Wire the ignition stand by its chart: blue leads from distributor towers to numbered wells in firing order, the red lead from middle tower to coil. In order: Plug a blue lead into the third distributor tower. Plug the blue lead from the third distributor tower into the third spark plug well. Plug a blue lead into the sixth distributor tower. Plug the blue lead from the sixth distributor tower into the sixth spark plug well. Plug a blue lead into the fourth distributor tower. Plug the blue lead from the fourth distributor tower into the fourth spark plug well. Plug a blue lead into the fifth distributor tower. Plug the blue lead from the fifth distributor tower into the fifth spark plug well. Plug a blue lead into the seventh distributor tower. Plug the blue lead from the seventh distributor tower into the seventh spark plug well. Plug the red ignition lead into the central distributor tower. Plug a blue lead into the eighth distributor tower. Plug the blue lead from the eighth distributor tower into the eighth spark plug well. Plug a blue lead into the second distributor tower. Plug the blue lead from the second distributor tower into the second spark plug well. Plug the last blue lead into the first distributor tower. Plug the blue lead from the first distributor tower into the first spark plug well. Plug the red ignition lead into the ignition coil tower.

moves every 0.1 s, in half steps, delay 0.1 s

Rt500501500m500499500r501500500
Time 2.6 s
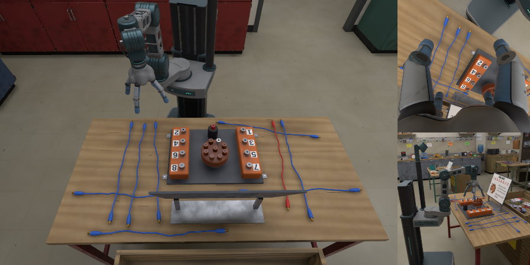C551 R442671441500600500596500471160t500407658i593500658m500593658r407500658e443615511

Rt500508501
Rt500518504m500488504r518500506
Rt500519504m500487504r518500506
Rt500519502m500488503r518500505
Rt500515500m500492502r519500504
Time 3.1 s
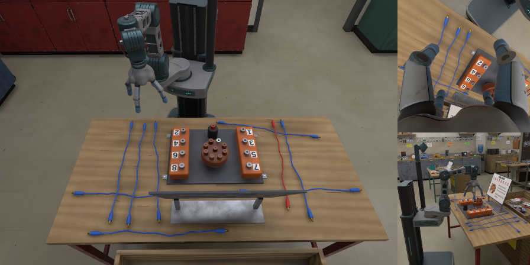C551 R442671441500600500596500471144t500422661i593500658m500585660r418500662e443615511

Rt500513499m500494501r519500503
Rt500512498m500494501r519500502
Rt500512497m500495500r519500501
Rt500509497m500495500r519500500
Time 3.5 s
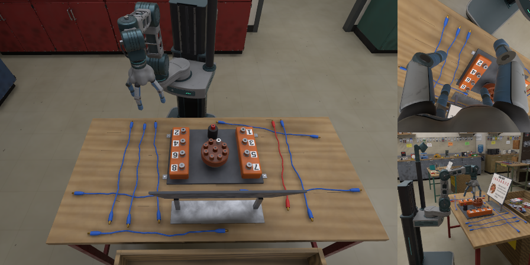C551 R442671441500600500596500471118t500439660i593500658m500577662r439500666e443615511

Rm500496500r519500499
Rm500495500r518500498
Rm500495500r518500497
Rm500495499r518500496
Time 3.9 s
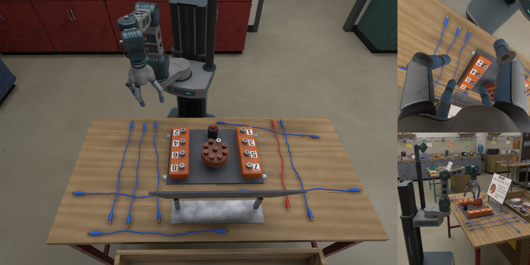C551 R442671441500600500596500471104t500448658i593500658m500571662r460500665e443615511

R500498500m500495499r518500495
R500488500m500495499r517500494e500488500
R500472500m500495499r517500493e500472500
R500460500m500494499r516500492e500460500
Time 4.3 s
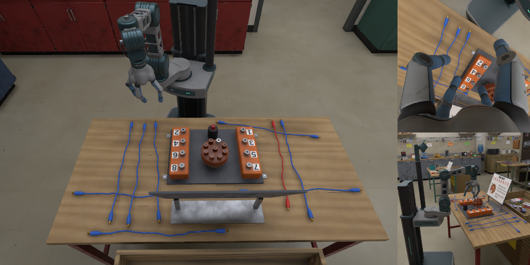C551 R442671441500600500596500471097t500449658i593500658m500565661r481500660e444614511

R500460500m500494499r516500492e500460500
R500472500m500495499r515500491e500472500
Rm500495498r515500490e500488500
Rm500495498r514500489
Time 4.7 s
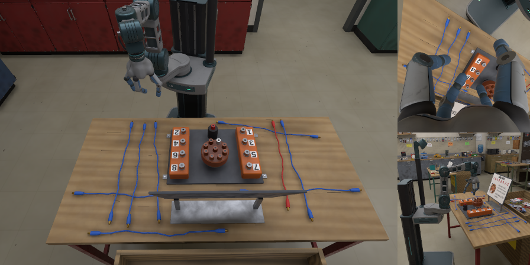C551 R442663441500600500596500471091t500449658i593500658m500559660r499500651e444607511

Rm500495498r514500489
Rm500496499r511500489
Rr508500491
Rr505500493
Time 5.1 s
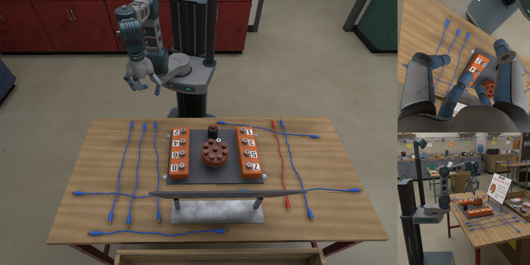C551 R442663441500600500596500471086t500449658i593500658m500554658r513500641e444607511

Rr504500494 B500500502
Rr503500494 B501500507
Rr502500494 B502500514
Rr502500495 B503500520
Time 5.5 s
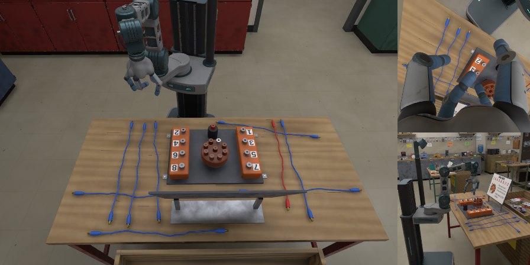C551 R442663441500600500596500472084t500449658i593500658m500552658r521500631e444607511

Rr502500495 B503500525
Rr501500494 B504500531
R503500500 B504500537
Rr501500495 B505500542
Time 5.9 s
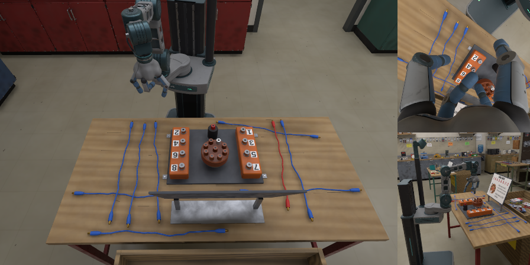C551 R451663438500600500598500479084t500449658i593500658m500552658r523500625e447607507

Rr501500494 B506500546
Rr501500494 B507500551
Rr501500494 B507500556
Rr501500494 B508500560
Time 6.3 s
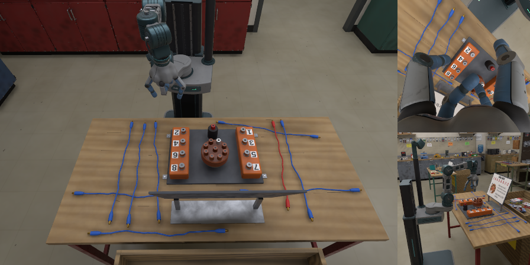C551 R468663433500600500600500492084t500449658i593500658m500552658r524500618e455607501

Rr501500494 B508501564
Rr500500494 B509501568
R501498501r500500494 B509501572
Rr500500494 B510501574
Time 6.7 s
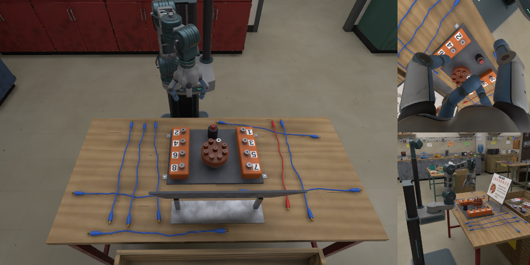C551 R493663431500600500599500512084t500449658i593500658m500552658r525500611e466607495

Rr500500494 B510501577
Rr500500494 B510501579
Rr499500494 B510501582
Rr499500494 B511501583
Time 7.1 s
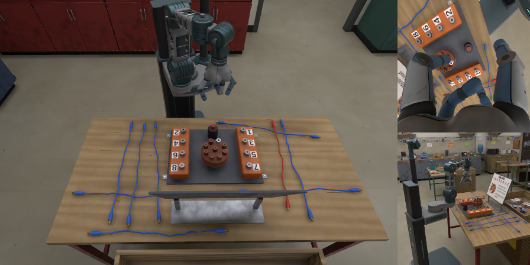C551 R522663434500600500594500535084t500449658i593500658m500552658r524500604e481607491

B511501584
B511501584
B511501585
B511501585
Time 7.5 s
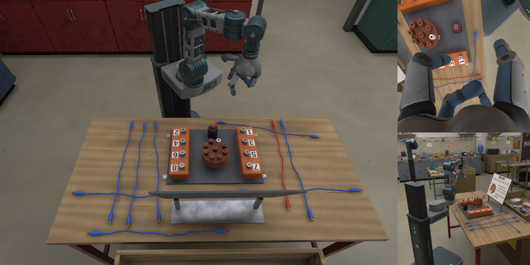C551 R548663444500600500584500555084t500449658i593500658m500552658r524500599e498607490

B511501584
B511501583
R500500500 B510501582
B510501580
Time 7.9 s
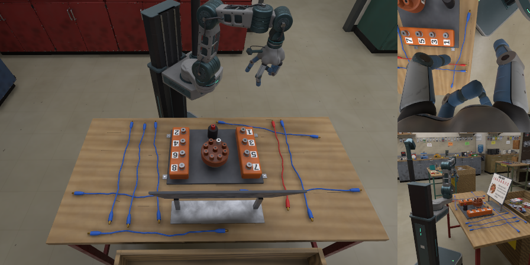C551 R575663462500600500567500574084t500449658i593500658m500552658r524500599e515607493

B510501577
B510501574
B509501572
B509501569
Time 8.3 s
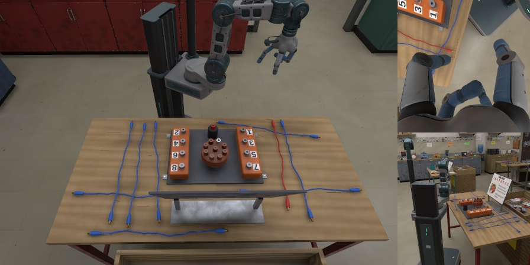C551 R598663488500600500544500590084t500449658i593500658m500552658r524500599e529607501

B508501565
B508501560
B507501556
B506501552
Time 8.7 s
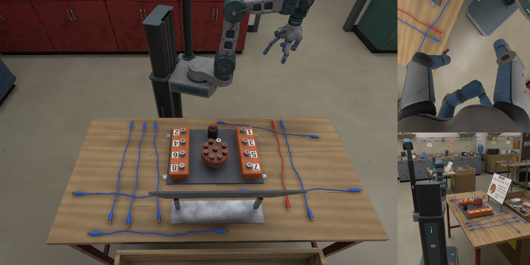C551 R609663510500600500525500597084t500449658i593500658m500552658r524500599e540607509

B506501548
B506501543
R501500499 B505501537
B504501531
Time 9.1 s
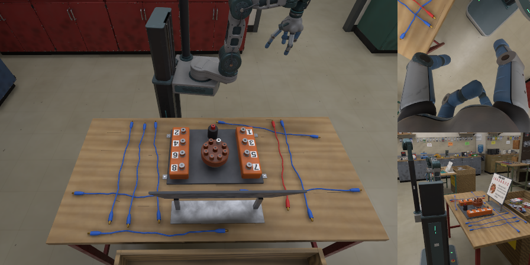C551 R615663528500600500511500599084t500449658i593500658m500552658r524500599e546607517

R499500499 B503501526
B502501520
B502501515
R500500497 B501501509
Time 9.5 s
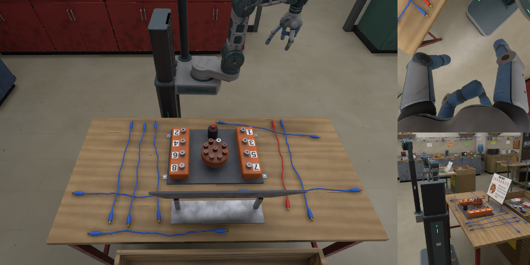C551 R617663537500600500503500600084t500449658i593500658m500552658r524500599e549607521

B499501504
B494501501
B484501500
B474501502
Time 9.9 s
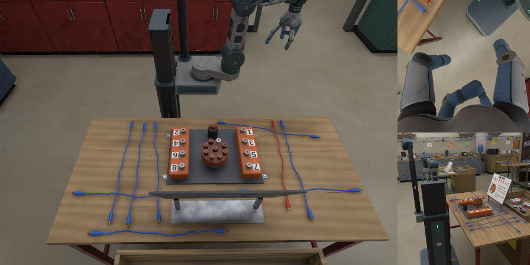C551 R617663539500600500501500600084t500449658i593500658m500552658r524500599e549607522

B464500506
B455500509
B448499507
B442499506
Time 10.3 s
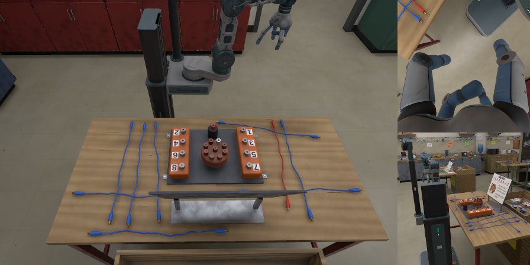C551 R604663539500600500502500600084t500449658i593500658m500552658r524500599e534607522

B437499505
B434499504
B433499504
B434499503
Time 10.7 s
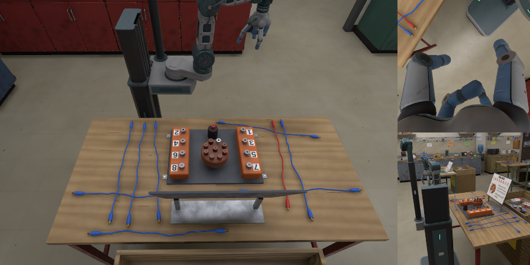C551 R578663540500600500501500600084t500449658i593500658m500552658r524500599e507607522

B436499502
B440499502
B446499501
B453499500
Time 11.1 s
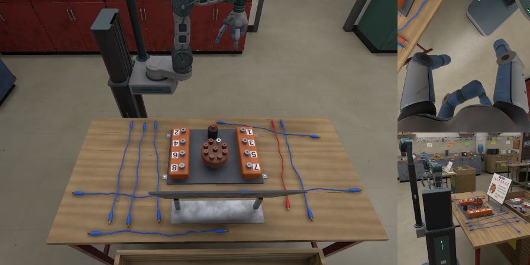C551 R546663541500600500501500600084t500449658i593500658m500552658r524500599e479607523

B461499499
B471499498
B481499498
B491499498
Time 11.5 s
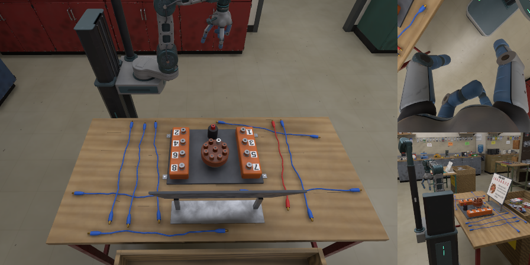C551 R529663542500600500500500600084t500449658i593500658m500552658r524500599e461607523

hold
hold
hold
hold
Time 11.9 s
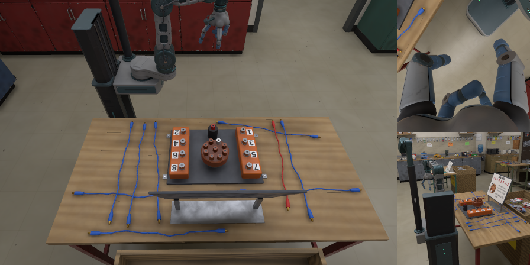C551 R526663541500600500501500600084t500449658i593500658m500552658r524500599e459607523

hold
hold
Ri502500498 B500500500
Ri486500505
Ri482500506
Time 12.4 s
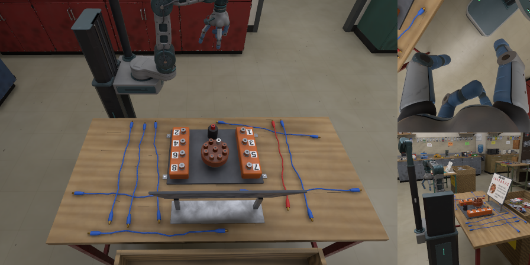C551 R526663541500600500501500600084t500449658i594500657m500552658r524500599e459607523

Ri482500506
Ri482500504
Ri481500503
Ri481500502
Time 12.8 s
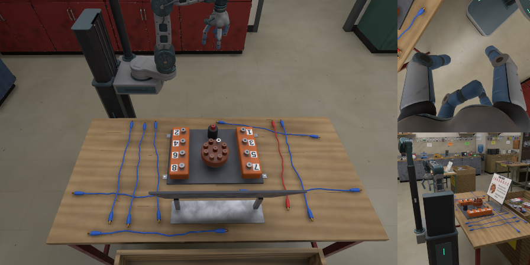C551 R526663541500600500501500600084t500449658i573500664m500552658r524500599e459607523

Ri481500501
Ri481500500
Ri481500499
Ri482500498
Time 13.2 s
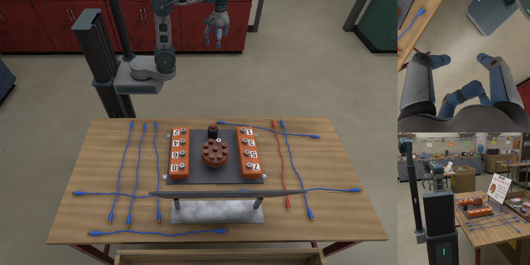C551 R526663541500600500501500600084t500449658i550500665m500552658r524500599e459607523

Ri482500497
Ri482500496
R487504487i482500495e482498499
R464510462501504501500i483500495e448500491
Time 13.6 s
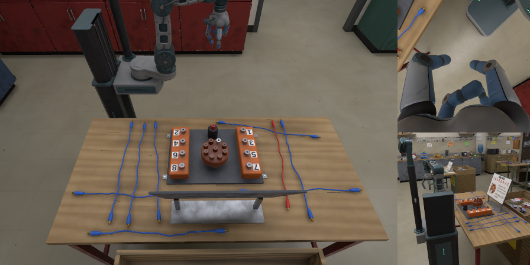C551 R526663541500600500501500600084t500449658i532500663m500552658r524500599e459607523

R443518441501508501500i483500494e430500474
R434524430501512504500i484500493e433502465
R433534426503518506500i484500492
R434542427504526510500i485500491
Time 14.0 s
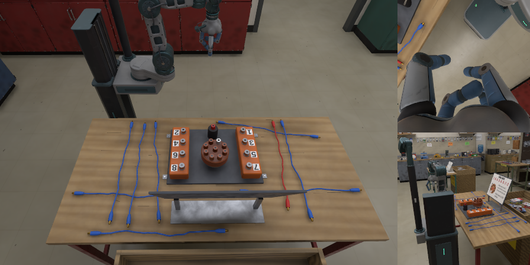C551 R514668529498600502508499600084t500449657i510500655m500552658r524500598e446607519

R434548430506530511500i485500490
R439556431504532513500i486500490
R441560431506536514500i488500491
R444562434504536516500i491500492
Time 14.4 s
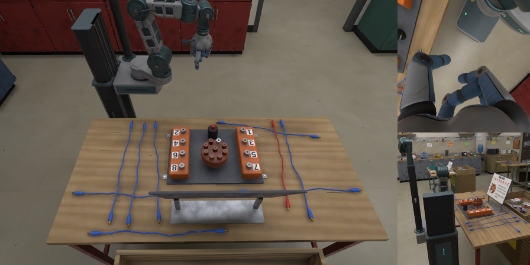C551 R500679514492599507530496595084t500449657i494500645m500552658r523500599e436608515

R446562435506538517500i493500493
R444564437507538515500i495500493
R444564437509538514500i495500493
R443562435510540515500i495500493
